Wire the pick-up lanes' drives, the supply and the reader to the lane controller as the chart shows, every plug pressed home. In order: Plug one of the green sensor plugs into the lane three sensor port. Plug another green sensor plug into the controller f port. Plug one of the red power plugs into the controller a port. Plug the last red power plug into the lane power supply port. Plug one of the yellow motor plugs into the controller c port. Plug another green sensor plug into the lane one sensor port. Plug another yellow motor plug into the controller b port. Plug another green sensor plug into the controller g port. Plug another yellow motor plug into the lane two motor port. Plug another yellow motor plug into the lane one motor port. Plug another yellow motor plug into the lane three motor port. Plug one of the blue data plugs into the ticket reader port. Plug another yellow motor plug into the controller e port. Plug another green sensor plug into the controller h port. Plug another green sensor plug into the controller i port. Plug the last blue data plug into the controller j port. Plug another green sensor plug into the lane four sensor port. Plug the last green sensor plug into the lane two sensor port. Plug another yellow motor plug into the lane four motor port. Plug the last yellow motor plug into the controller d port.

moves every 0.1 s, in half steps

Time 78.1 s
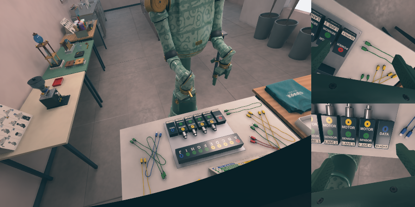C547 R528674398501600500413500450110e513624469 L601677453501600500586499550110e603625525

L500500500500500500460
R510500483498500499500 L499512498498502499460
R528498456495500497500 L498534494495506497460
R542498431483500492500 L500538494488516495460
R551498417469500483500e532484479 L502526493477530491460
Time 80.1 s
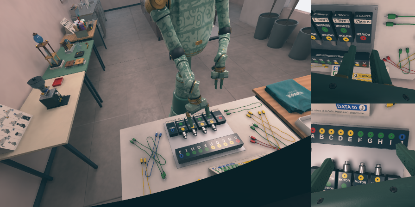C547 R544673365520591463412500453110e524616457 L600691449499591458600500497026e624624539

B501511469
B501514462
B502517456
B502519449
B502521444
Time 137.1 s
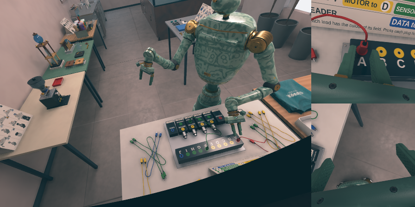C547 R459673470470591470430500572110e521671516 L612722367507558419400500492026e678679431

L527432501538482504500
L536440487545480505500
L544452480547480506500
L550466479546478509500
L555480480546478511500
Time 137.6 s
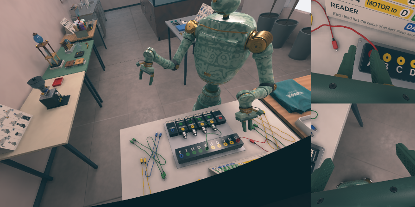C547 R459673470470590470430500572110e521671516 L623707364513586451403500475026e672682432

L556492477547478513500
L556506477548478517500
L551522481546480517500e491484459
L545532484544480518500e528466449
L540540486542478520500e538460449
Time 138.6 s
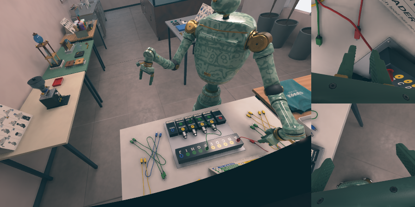C547 R459673470470590470430500572110e521671516 L644727356477592531421501439026e666671411

L501560504519488518500
L497546505511492510500
L501522502
hold
hold
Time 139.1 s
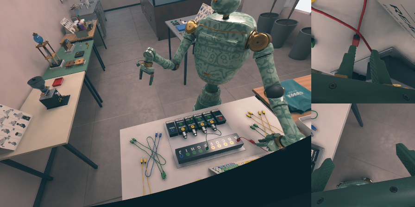C547 R459673470470591470430500572110e521671516 L644736357467586539425501434026e661666404

L501500502500500500500
hold
hold
L501500502
L500504506
L498506509
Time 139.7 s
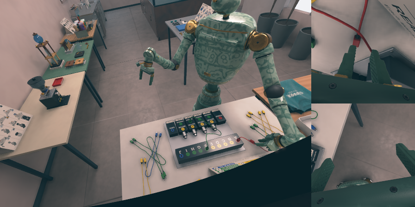C547 R459673470470591470430500572110e521671516 L644737357467586539425501434026e662667405

L500506508
L501506510
L501506510
L501504510
L499506511
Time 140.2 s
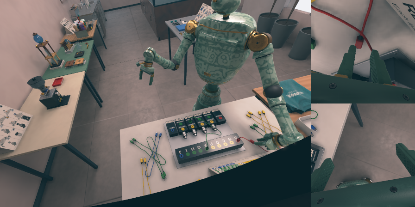C547 R459673470470591470430500572110e521671516 L644738360467586539425501434026e663669408

L499508511
L500506508
L500506508
L500508508
L498508507
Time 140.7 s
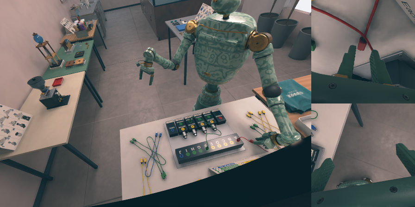C547 R459673470470591470430500572110e521671516 L643741362467586539425501434026e663671410

L498508507
L500508506
L498508507
L498510507
L498510507
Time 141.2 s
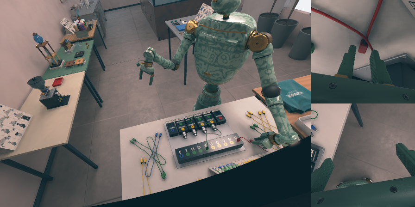C547 R459673470470591470430500572110e521671516 L643743364467586539425501434026e663672411

L497508505
L499508502
L499508502
L499506502
L499506502
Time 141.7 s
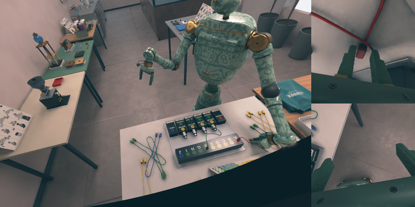C547 R459673470470591470430500572110e521671516 L642745365467586539425501434026e662672411

L499506502
L497506503
L497508505
hold
hold
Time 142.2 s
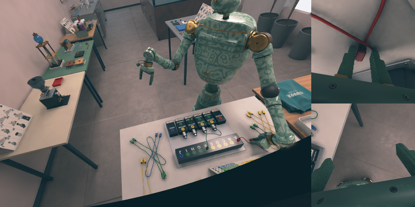C547 R459673470470590470430500572110e521671516 L642747365467586539425500434026e662672411

L501504502500500500474
hold
hold
L501504504
hold
hold
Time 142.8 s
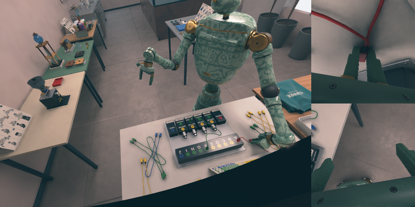C547 R459673470470590470430500572110e521671516 L642747365466586538425500434014e662672411

L499470502497498495500
L497436505491496488500
L492422510481492482500
L485420514475490476500e540522558
L479418516472488470500e534512543
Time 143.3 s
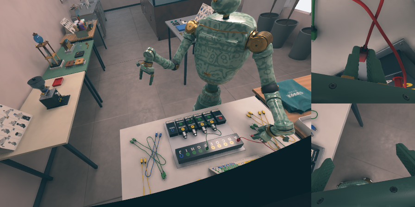C547 R459673470470591470430500572110e521671516 L640733366475593526428500431014e671678424

L474418519469486467500e532502527
L473416522468486463500e530490505
L470414520470484462500e543462466
L466418521471484462500e552422420
L467426523474486463500e539390389
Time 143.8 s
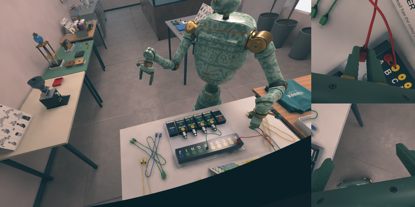C547 R459673470470590470430500572110e521671516 L632708372511599492440500420014e682670419

L470436526479486466500e506388387
L472452528485486473500
L472460526486488477500
L470464526488488476500
L466472528488488476500
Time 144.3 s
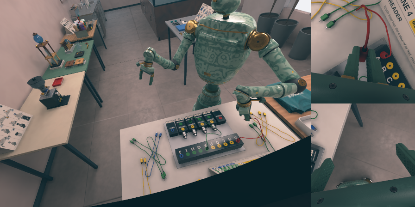C547 R459673470470590470430500572110e521671516 L623695379539590478450501413014e674647395

L464480530488488478500
L462482530490488478500
L458484536490488476500
L437490552488484470500
L422500564487478464500e308438500
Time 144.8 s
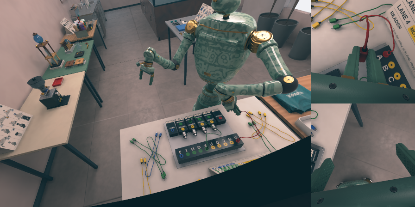C547 R459673469469590470430500572110e521671516 L610692390562575476462502408014e643631384

L414516568487476464500e302452533
L416534567488476470500e320480563
L425556563492478477500e356524581
L434576556496480485500e397566587
L447590549499482490500e430590587
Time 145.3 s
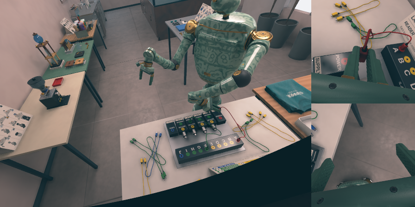C547 R459673470470590470430500572110e521671515 L588704407584552487484500401014e598632402

L459596542500486494500e453598591
L481588532499490498500e478592576
L501570520500494500500e500572556
L508542508
hold
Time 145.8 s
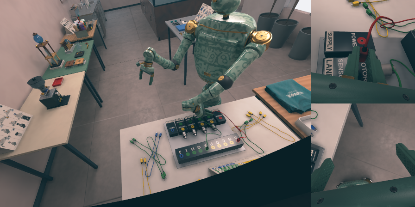C547 R459673470470590470430500572110e521671515 L583723413587549495494500400014e592652420

hold
hold
hold
hold
L505500503
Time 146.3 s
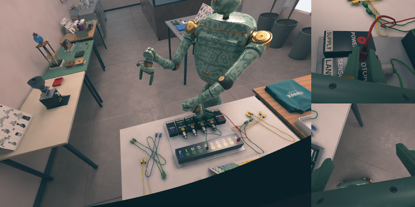C547 R459673470470591470430500572110e521671515 L583724413587549494493500400014e592652420

hold
hold
L504500501
L522500498501500496500
L543500497500500494500
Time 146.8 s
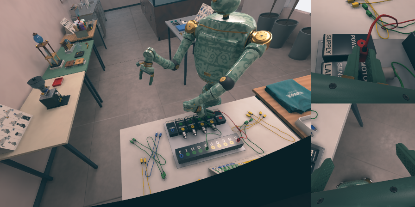C547 R459673470470591470430500572110e521671515 L587724413588548494493501400014e593652418

L555500496500500492500
L557502496499498490500
L551506497499498490500
L543510499500500492500
L527516499500500494500
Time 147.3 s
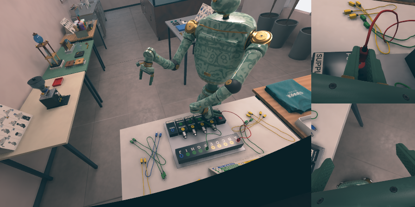C547 R459673470470591470430500572110e521671515 L600726413591540494494501400014e600652411

L512520499
L504514501
hold
L500500500
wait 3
L498498501
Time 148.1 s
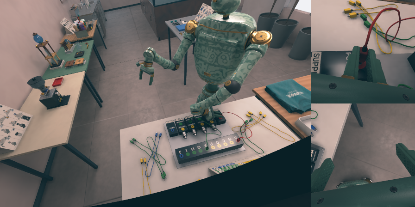C547 R459673470470591470430500572110e521671515 L601728412592540495494501400014e601655413

hold
hold
L500500500
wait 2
L501502502
L502506501
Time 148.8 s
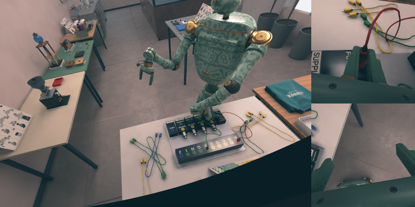C547 R459673470470591470430500572110e521671515 L601729413592540495494501400014e601655413

L502508501
L500510500
L501510502
L501512502
L501512502
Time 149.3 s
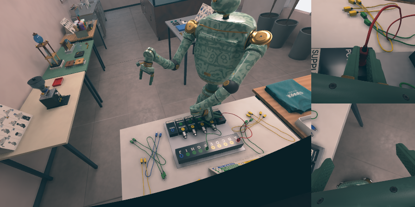C547 R459673470470590470430500572110e521671515 L601731412592539494494501400014e600658416

L501512502
L501512502
L500500500500500500500
L500500500501500502500
hold
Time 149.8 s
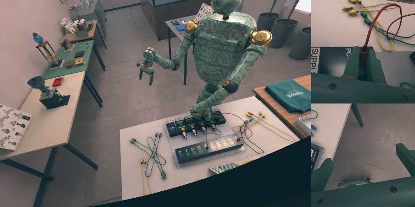C547 R459673469470591470430500572110e521671515 L601732412592539495494501400014e600658417

hold
hold
hold
L501500502500500500515
L501500502501500502512
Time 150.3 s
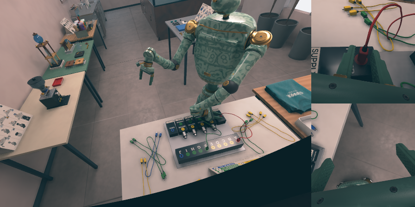C547 R459673470470591470430500572110e521671515 L601732413592539494494501400028e600658416

hold
hold
L498496501
L473478501
L449458503
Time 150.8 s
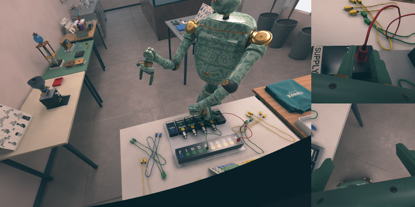C547 R459673469470591470430500572110e521671515 L597728413592540495494501400026e599657416

L466450496500506508500
L503448489501510518500
L522448482504512522500
L530448482504514524500
L544444478506518531500
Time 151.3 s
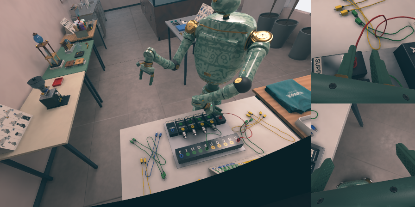C547 R459673469470591470430500572110e521671515 L599714409581557485481501402026e605641400

L559440472510522539500e629448415
L571452471513524542500
L582466473515524544500
L586482480518524545500
L587494486520526544500
